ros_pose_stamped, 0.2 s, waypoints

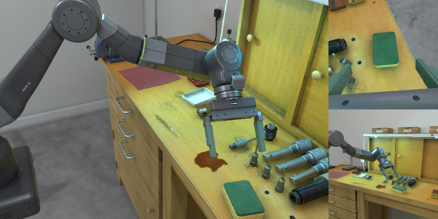R 640 -395 1006, -17 -66 -73, -97 25 0, 110. Camera 248 -827 1472, 36 76 -54, 91 -42 0
pose: {position: {x: 0.6403, y: -0.3945, z: 1.0058}, orientation: {x: 0.569, y: -0.737, z: 0.222, w: 0.289}}
gripper: {position: 0.1100}

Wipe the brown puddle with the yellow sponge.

pose: {position: {x: 0.6405, y: -0.3950, z: 0.9856}, orientation: {x: 0.569, y: -0.737, z: 0.222, w: 0.289}}
